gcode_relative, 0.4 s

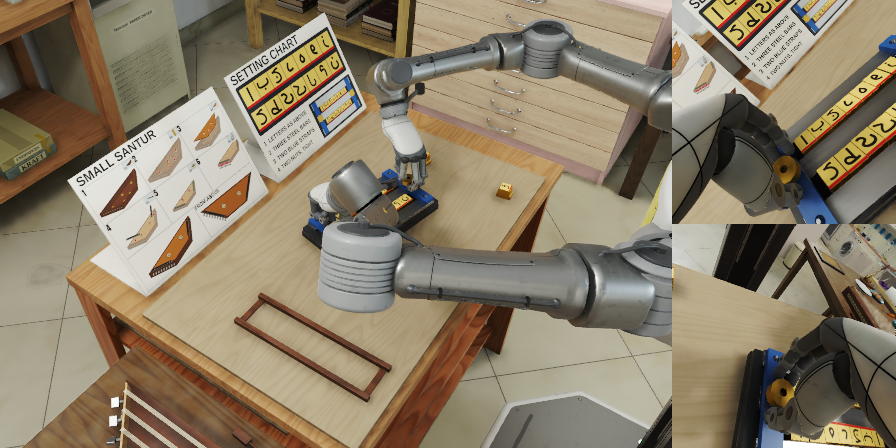R 627 -97 895, 0 1 -100, -85 53 0, 32, tips 15 26 135, 26 75 135, 7 75 135, -11 43 71. L 675 129 895, -2 -4 -100, -92 38 0, 33, tips 15 -26 134, 25 -76 135, 7 -75 135, -11 -43 71. Base. Camera 116 920 1843, 41 -59 -70, -82 -57 0

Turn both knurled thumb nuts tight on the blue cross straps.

T1 G91 G1 X0.4 Y0.8 Z0.2 A0.1 B-0.2 C11.2 S12.0
T1 M100 (thumb) 0.5 4.2 -1.7
T1 M100 (index) 0.3 -3.5 0.0
T1 M100 (middle) 0.0 -2.7 0.0
T2 G91 G1 X0.4 Y0.6 Z0.5 A-0.2 B-0.4 C10.9 S24.6
T2 M100 (thumb) -0.5 2.0 -0.1
T2 M100 (index) 0.0 4.7 0.0
T2 M100 (middle) 0.0 4.6 0.1
M100 (base) 0.0 -0.2 -0.1
